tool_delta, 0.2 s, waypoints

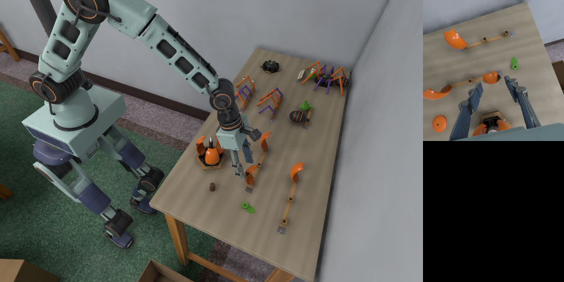R 118 670 463, 31 94 -15, -44 0 -90, 62. Base. Camera 1569, 1 76 65, 100 -1 0

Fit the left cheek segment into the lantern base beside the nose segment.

R501500506500500500500
